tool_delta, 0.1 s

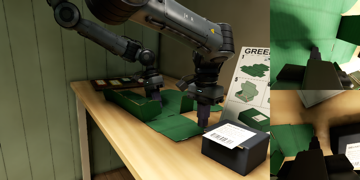R 211 276 593, 2 100 1, 59 -1 -81, 0. L 98 306 823, 22 94 -28, 38 -34 -86, 0. Base. Camera 322, 0 28 96, 100 0 0

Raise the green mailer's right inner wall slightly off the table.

R507515517501497512500 L497497505500500500500 B500500500
